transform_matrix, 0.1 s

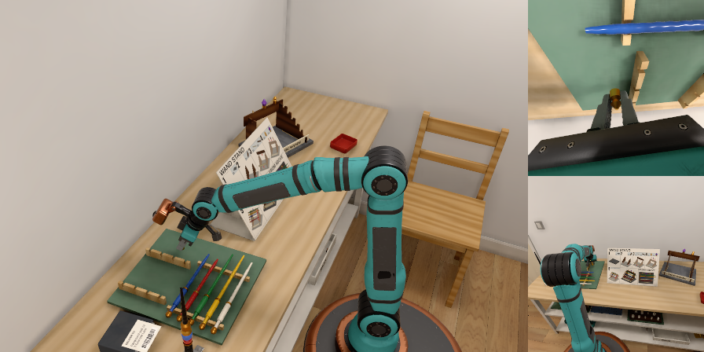R 729 188 828, 44 12 -89, -27 96 0, 17. Camera -17 1121 2004, 34 -72 -60, -90 -44 2
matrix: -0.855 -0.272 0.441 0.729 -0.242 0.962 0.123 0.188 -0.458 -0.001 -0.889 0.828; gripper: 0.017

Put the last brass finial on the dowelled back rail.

matrix: -0.855 -0.272 0.442 0.730 -0.242 0.962 0.124 0.188 -0.459 -0.001 -0.889 0.843; gripper: 0.000
